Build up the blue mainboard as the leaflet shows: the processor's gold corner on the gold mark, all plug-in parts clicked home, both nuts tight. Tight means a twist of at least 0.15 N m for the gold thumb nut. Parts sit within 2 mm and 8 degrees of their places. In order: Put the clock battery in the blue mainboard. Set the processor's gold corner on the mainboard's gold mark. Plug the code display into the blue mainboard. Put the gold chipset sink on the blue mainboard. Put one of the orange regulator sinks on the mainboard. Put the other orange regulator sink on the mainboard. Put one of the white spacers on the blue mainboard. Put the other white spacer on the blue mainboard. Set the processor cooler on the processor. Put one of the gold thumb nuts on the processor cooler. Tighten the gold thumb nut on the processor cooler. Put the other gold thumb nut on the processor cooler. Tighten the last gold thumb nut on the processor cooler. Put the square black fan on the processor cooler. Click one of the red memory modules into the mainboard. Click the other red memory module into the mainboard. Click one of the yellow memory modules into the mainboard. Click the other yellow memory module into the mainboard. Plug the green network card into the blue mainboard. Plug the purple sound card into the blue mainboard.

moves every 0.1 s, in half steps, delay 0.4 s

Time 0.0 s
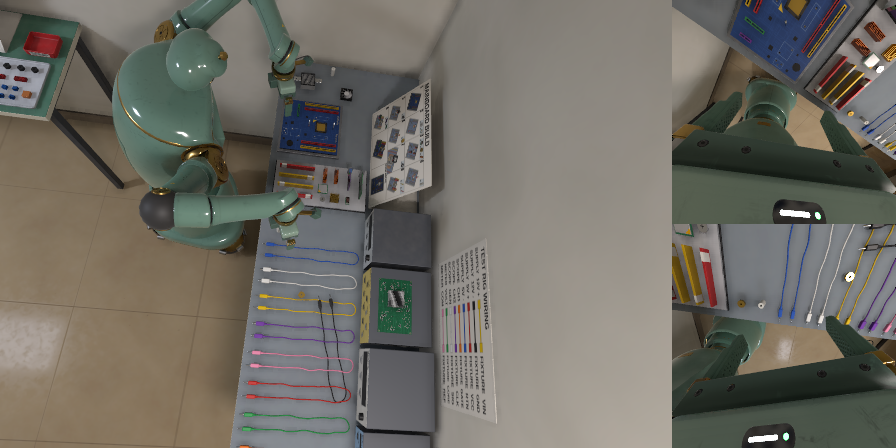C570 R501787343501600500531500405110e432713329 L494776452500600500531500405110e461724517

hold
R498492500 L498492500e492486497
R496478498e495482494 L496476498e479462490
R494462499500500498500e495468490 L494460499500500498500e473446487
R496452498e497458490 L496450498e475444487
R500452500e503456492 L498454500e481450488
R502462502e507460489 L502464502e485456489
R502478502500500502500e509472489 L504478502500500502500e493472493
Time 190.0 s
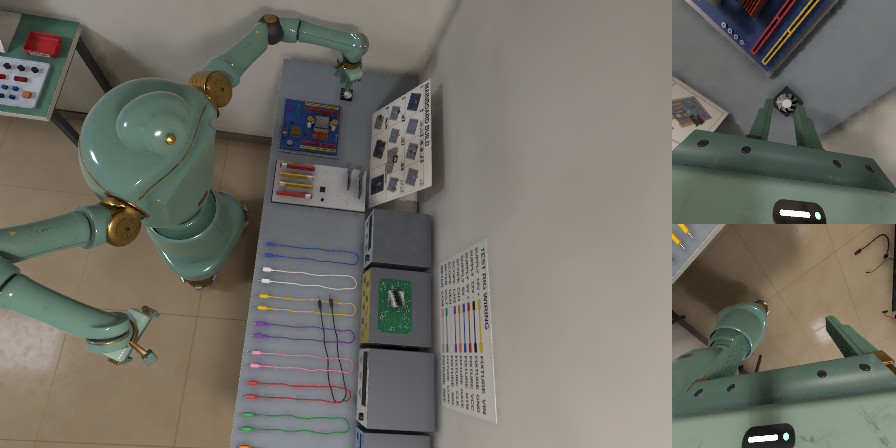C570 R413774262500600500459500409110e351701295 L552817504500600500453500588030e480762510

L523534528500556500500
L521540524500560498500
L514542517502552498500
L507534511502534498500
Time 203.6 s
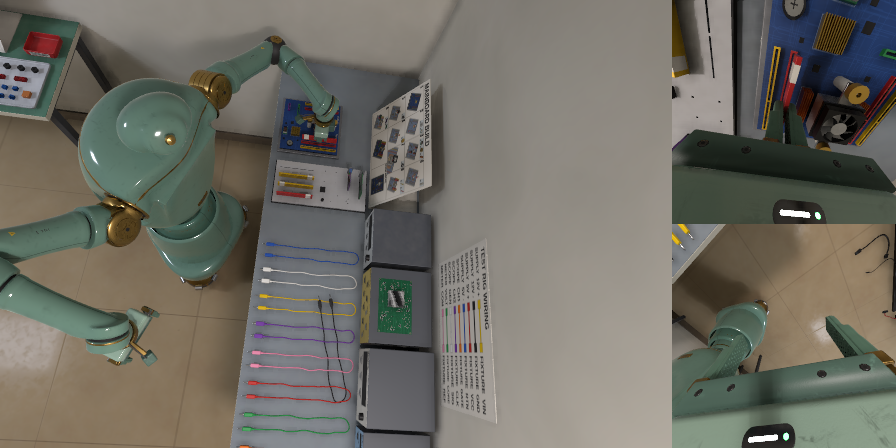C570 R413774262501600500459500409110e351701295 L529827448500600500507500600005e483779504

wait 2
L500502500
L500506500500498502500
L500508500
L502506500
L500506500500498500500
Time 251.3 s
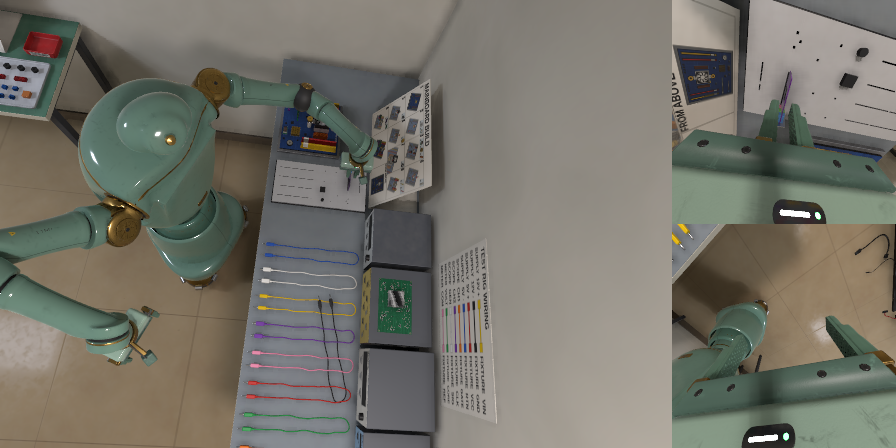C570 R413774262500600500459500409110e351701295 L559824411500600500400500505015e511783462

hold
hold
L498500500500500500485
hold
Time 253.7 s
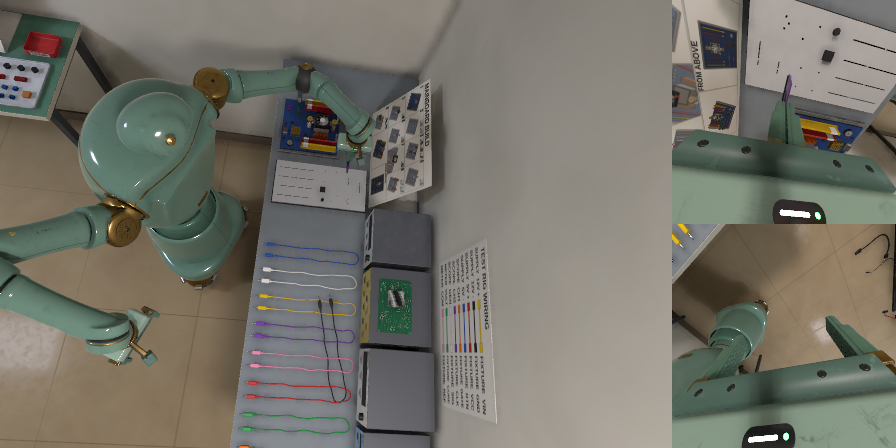C570 R413774261500600500459500409110e351701295 L553803420501600500400501505001e510770474

L429500588
L429500588
L429500590
L429500588500502504500
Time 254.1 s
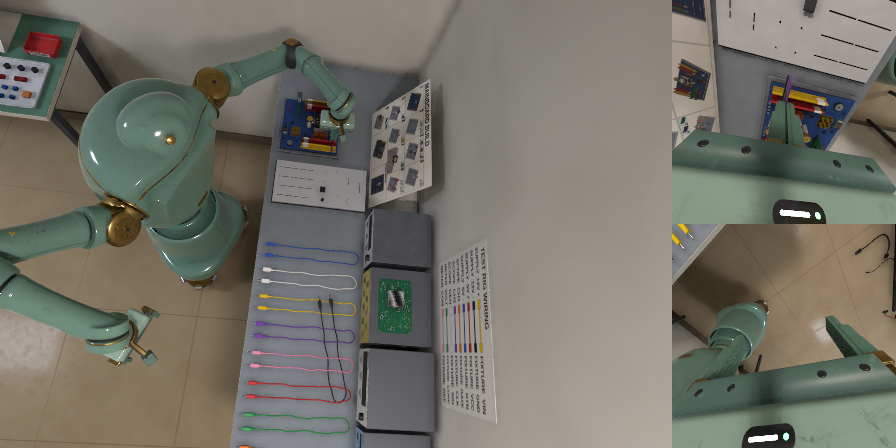C570 R413774262501600500459500409110e351701295 L538802438502600500400502505001e497767495

L427500590
L429500590e376438529
L430510585e381460518
L434526581e390476509
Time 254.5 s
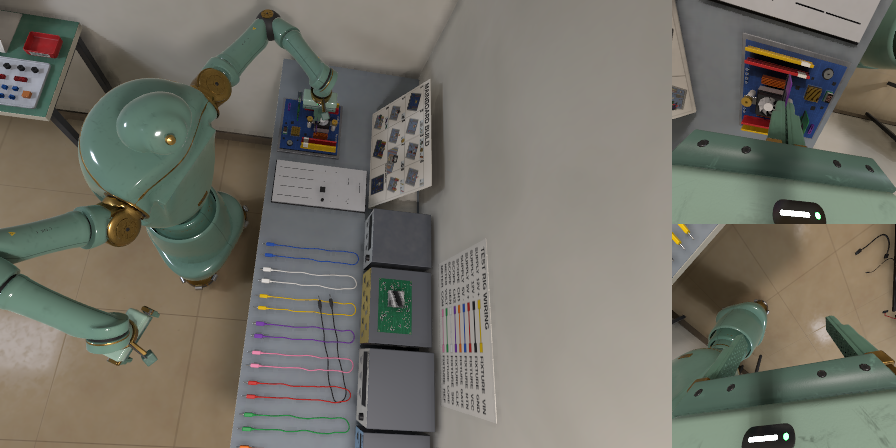C570 R413774262501600500459500409110e351701295 L523802457502600500400502505001e476756512

L448550564e422492504
L464568544e454508503
L480564524e480514504
L491548511e498512502
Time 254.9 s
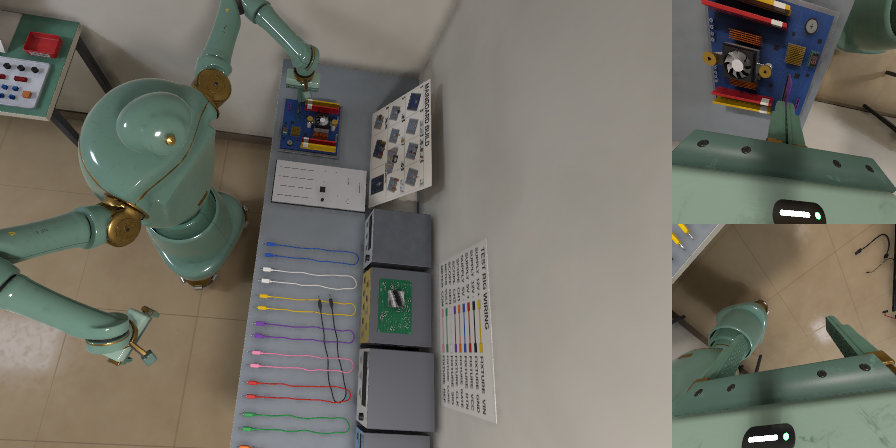C570 R413774262501600500459500409110e351701295 L508803476500600501400500506001e449743519

L496530502e504508502
L498516500
L500506500
hold
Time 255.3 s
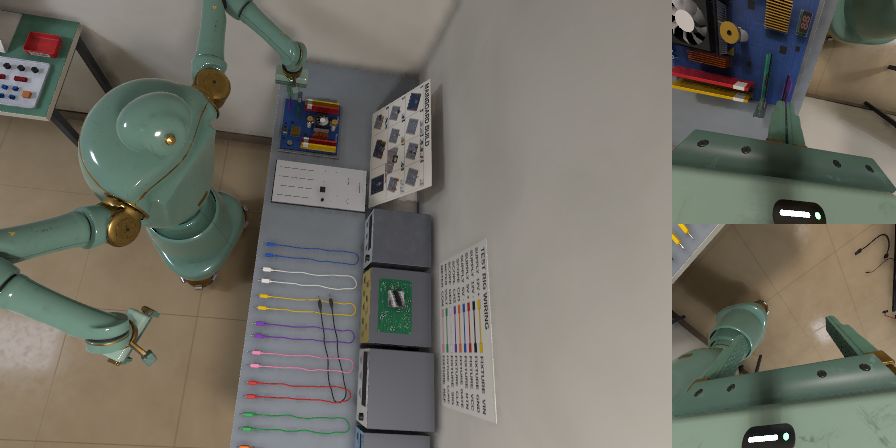C570 R413774262501600500459500409110e351701295 L500816486500600500400500506001e438743520

hold
hold
hold
hold
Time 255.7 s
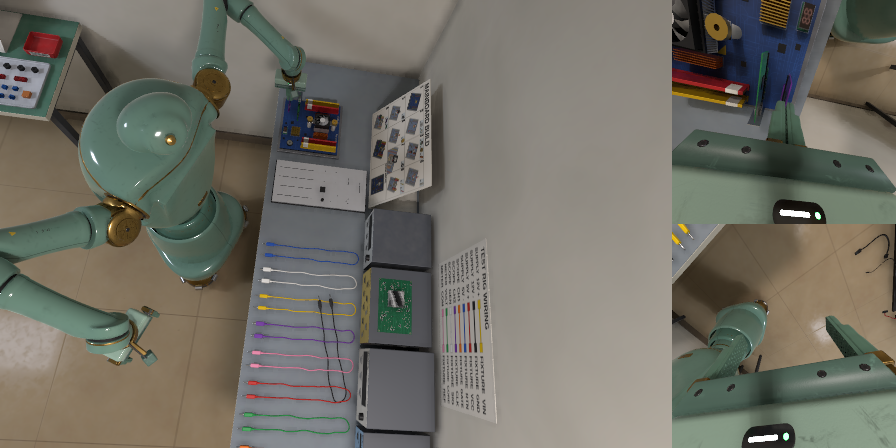C570 R413774262500600500459500409110e351701295 L499820487500600501400500506001e438745520

hold
L500502500
L498504500
L498506500
L498506498
L500506498
L500506500
L500506502
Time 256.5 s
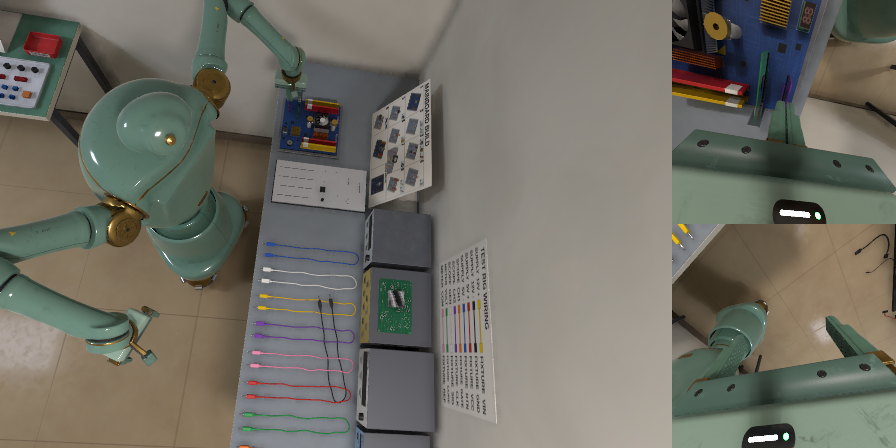C570 R413774262500600500459500409110e351701295 L499821487500600501400500506001e439745520

L498506500
L500508500
L500510500498500500500
L500512500
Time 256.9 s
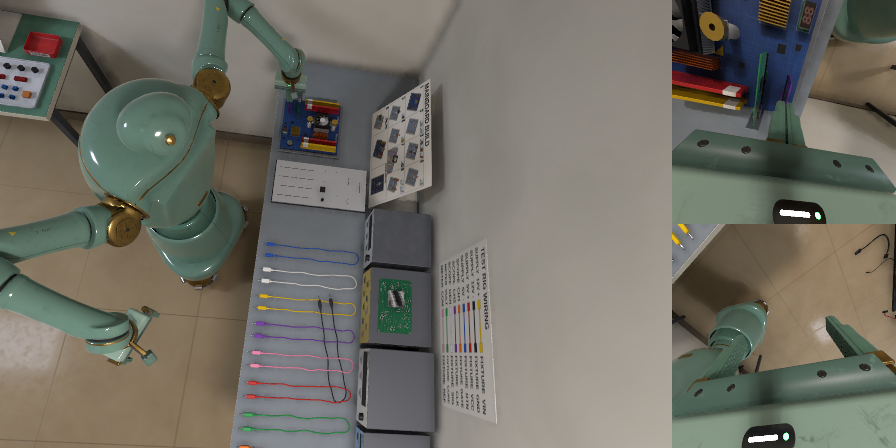C570 R413774262500600500459500409110e351701295 L499822487500600501400500506001e439745520

L500514500
L500512500500500500500
hold
hold
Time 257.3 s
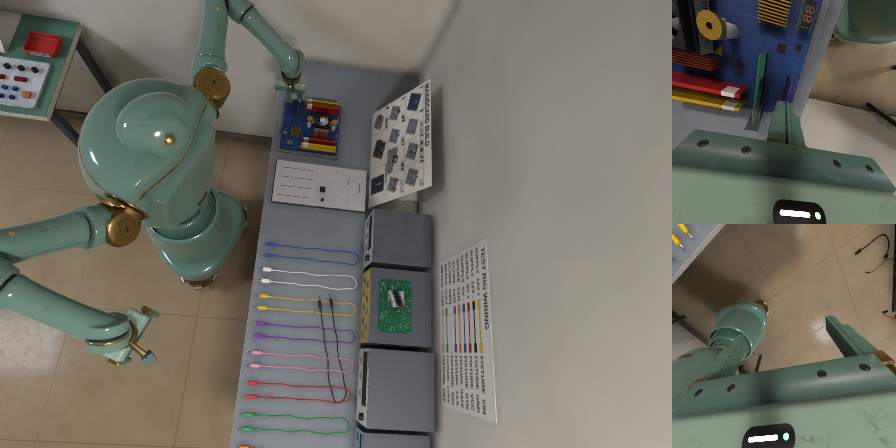C570 R413774261501600500459500409110e351701295 L499823487500600501400500506001e439745520

L500506500
L500502500500500500514
L500502500500500500509
hold
hold
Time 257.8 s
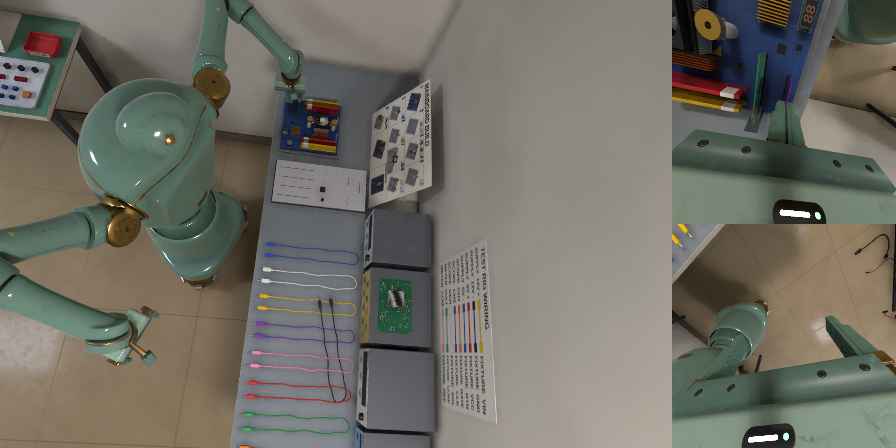C570 R413774261501600500459500409110e351701295 L499824487500600501400500506001e439745520

L498496500
L498484500
L500468500
L506442495e492490499
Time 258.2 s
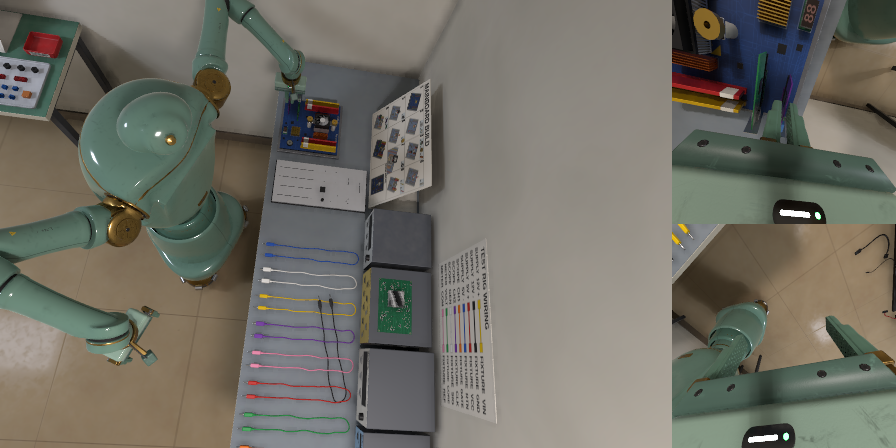C570 R413774262500600500459500409110e351701295 L499824487500600501400500506009e440745520

L511420489e500488498
L522418478
L527430471500500500531
L523450473
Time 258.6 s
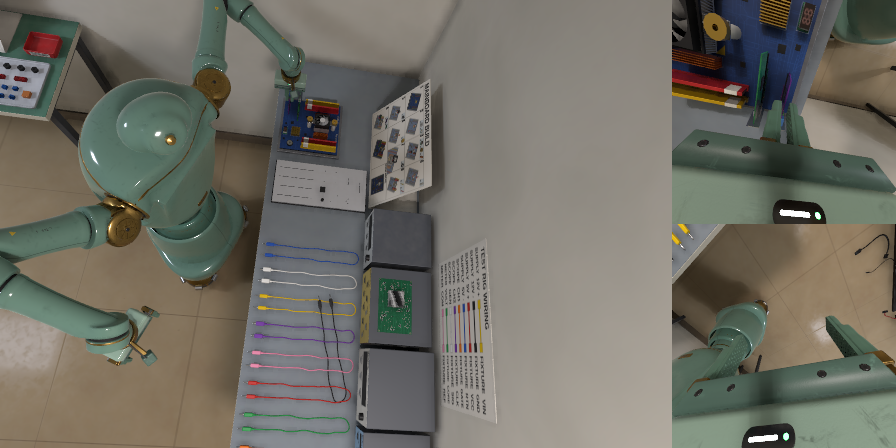C570 R413774262500600500459500409110e351701295 L499819487500600501400500506009e438744520

L514468482498500502540
L507486493498500502522
hold
L500500500
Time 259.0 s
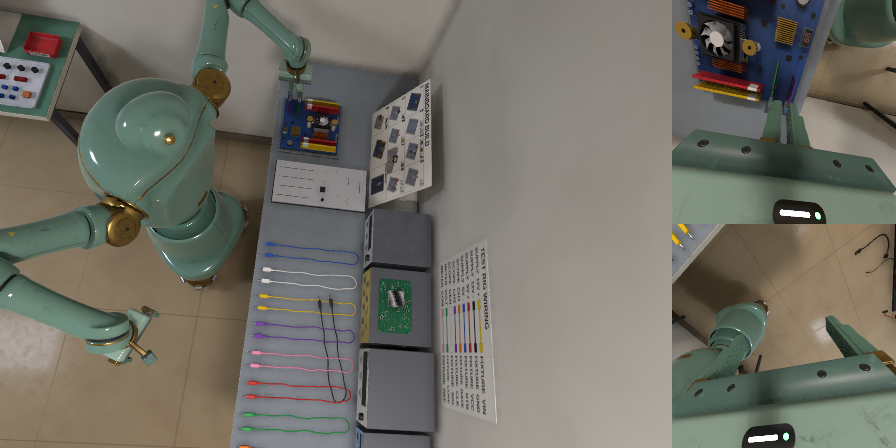C570 R413774262500600500459500409110e351701295 L504803482501600501400501506023e441741519

hold
hold
hold
hold
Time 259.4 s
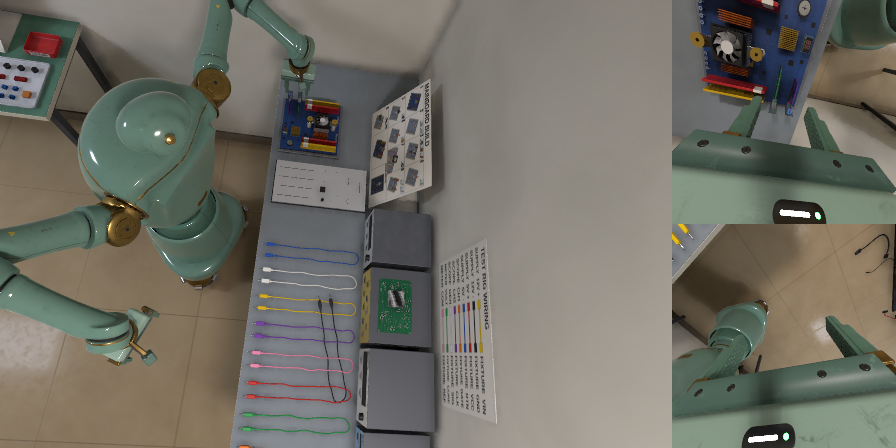C570 R413774262500600500459500409110e351701295 L505801480500600500400500506060e444740519

hold
hold
hold
hold
